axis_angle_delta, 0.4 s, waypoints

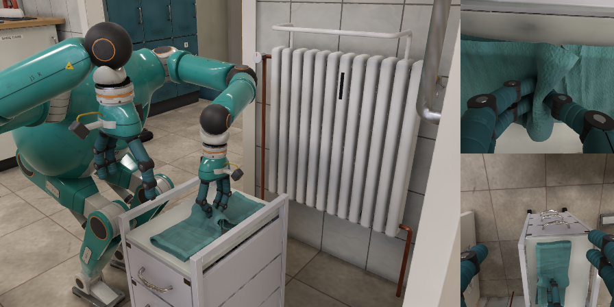R 554 -376 752, -1 1 -100, -99 17 1, 109, tips 0 -64 146, 12 63 147, -12 63 147. L 556 -112 548, -2 -8 -100, -19 -98 9, 6, tips 0 13 147, 12 -8 148, -12 -11 148. Camera 1043 -821 1076, -48 78 -40, 86 51 -2

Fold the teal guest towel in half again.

right position: 0.0 0.0 0.0; gripper: 11.0; thumb: 0.0 0.0 0.0; index: 0.0 0.0 0.0; middle: 0.0 0.0 0.0
left position: -0.6 -3.0 7.9; rotation: -0.98 0.20 0.08 15.8; gripper: 0.0; thumb: 0.0 -2.5 -1.3; index: 0.0 2.1 -1.1; middle: 0.0 1.9 -0.9
